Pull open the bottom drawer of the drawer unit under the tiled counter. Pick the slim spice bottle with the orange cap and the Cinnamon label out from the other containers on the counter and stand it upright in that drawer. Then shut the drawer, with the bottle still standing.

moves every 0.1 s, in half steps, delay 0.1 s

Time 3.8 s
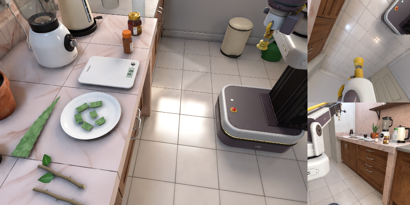C550 R564567350499600500573500568040e580529367

hold
R494510505499502501500
R488524514498504504500
R476544525498508507500
R468562533497512511500
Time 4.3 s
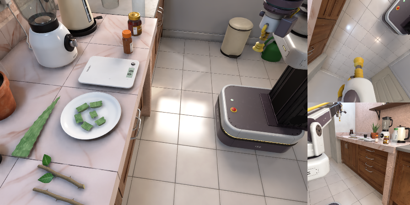C550 R561572353497600499575503566040e579533370

R459578541497516514500
R454586548495518515500
R454588548495518515500
R453590549495518515500
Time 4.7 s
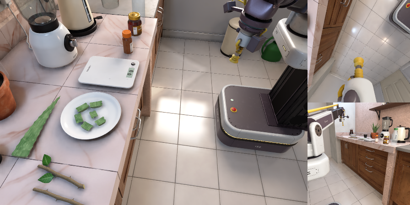C550 R553587361488599497581512557040e577545377

R454588548495516515500
R454588548495516515500
R454588548495518515500
R453588546495518515500
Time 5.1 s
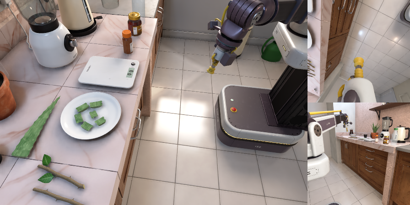C550 R542608372476597496586524545040e573566389

R452590548497518517500
R456588547497518517500
R454588548495518515500
R454588548495516515500
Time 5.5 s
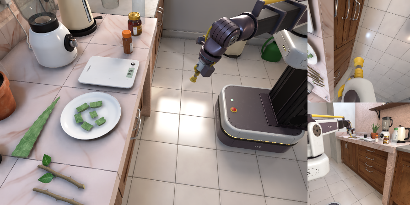C550 R533626381464593497588535533040e570584397

R454588548495516515500
R454588548495518515500
R453586546495518515500
R453588546495518515500
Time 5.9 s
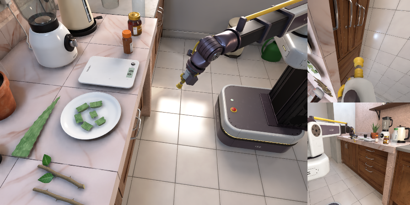C550 R523644391454589498587545521040e566601405

R454590548495518515500
R454588548497518514500
R454588548497516514500
R453588546495516515500
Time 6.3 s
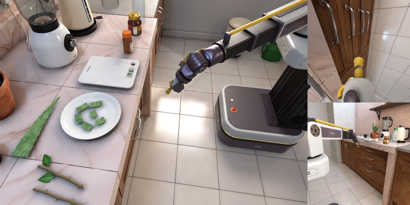C550 R514661400446584501584553510040e563615410

R454590548495518515500
R454588548495518515500
R457584545497518514500
R457580542497516514500
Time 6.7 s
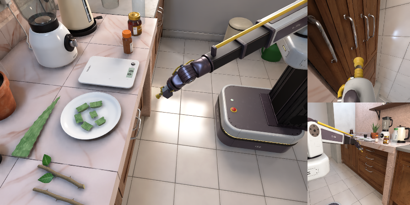C550 R504682411437577507577563496040e556638418

R466564534497512511500
R475548526497510508500
R485528516500506506500
hold
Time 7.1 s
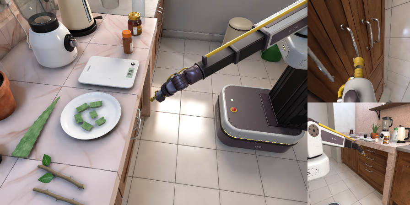C550 R498692416433574510573568490040e553648421

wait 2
R500500500
hold
R500508500e500508500
R500520500e500520500
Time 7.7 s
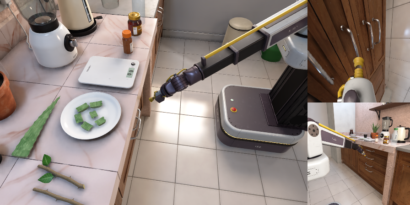C550 R498693416432573510572568490040e552650421

R500532500e500532500
R500542500e500542500
R500552500e500552500
R500554500e500554500
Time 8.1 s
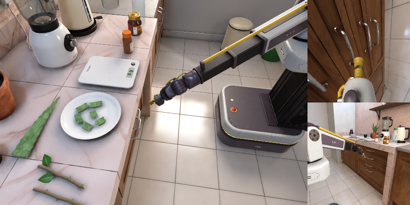C550 R498702416432573510572568490040e552659421

R500548500e500548500
R500544500e501546499
R500544500e500544500
R500544500e500544500
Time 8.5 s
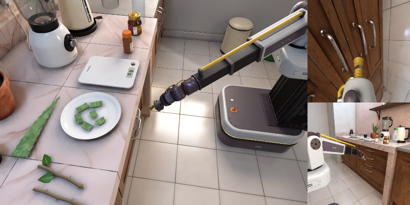C550 R498710416432573510572568490040e552666421

R500540500e500542503
R500542500e500544503
R500546500e500546500
R500542500e500542500
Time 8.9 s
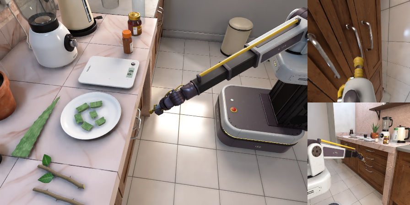C550 R498721416432573510572568490040e552678421

R500534500e500534500
R501528501e501530501
R500534500e501536499
R500540500e501542499
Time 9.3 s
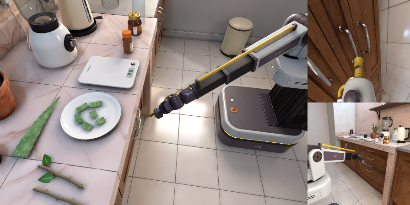C550 R498728416432573510572568490040e552685421

R500538500e500538500
R500524500e501528501
R500512500
hold
